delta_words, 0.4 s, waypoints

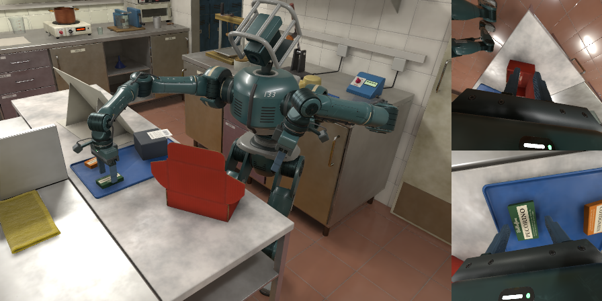R -404 716 1048, 0 100 -1, -72 1 69, 72. L 168 535 860, -25 97 8, -34 -1 -94, 28. Base. Camera 751, 2 50 87, 100 -3 0

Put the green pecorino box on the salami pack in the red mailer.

R down 15 tipaway 0 L right 0 B500500500
